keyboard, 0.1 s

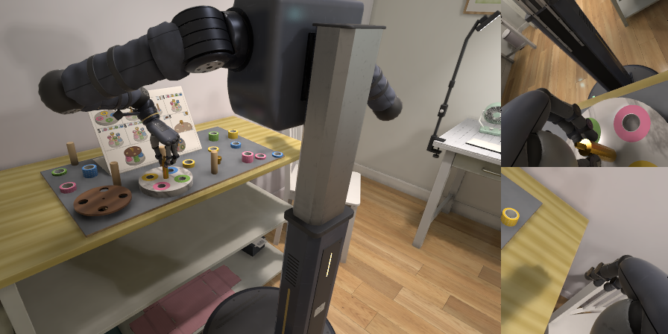R 267 290 1321, 0 100 0, -64 0 77, 96, tips 15 -12 123, 21 106 124, 4 106 125, -13 107 122, -28 104 102. L -264 456 915, -2 100 3, -89 -3 45, 12, tips 15 -32 124, 24 -59 125, 6 -59 125, -10 -42 57, -22 -41 52. Base. Camera 550, 2 45 89, 100 -4 0

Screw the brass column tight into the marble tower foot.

L> k1 e12 x12 thumb 0 -2 -1
